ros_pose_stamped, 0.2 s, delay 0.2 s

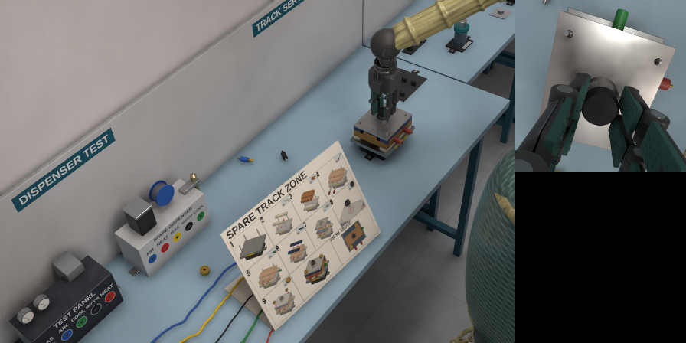R 701 -187 148, 0 0 -100, -98 -18 0, 31. Base. Camera -333 953 1440, 60 -38 -70, -62 -78 -11
pose: {position: {x: 0.7014, y: -0.1869, z: 0.1483}, orientation: {x: -0.769, y: 0.639, z: 0.001, w: 0.000}}
gripper: {position: 0.0309}
base: {forward: 0.0000, left: 0.0000, turn_left: 0.000}

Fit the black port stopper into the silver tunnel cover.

pose: {position: {x: 0.7010, y: -0.1875, z: 0.1394}, orientation: {x: -0.769, y: 0.639, z: 0.001, w: -0.001}}
gripper: {position: 0.0000}
base: {forward: 0.0001, left: 0.0000, turn_left: 0.000}
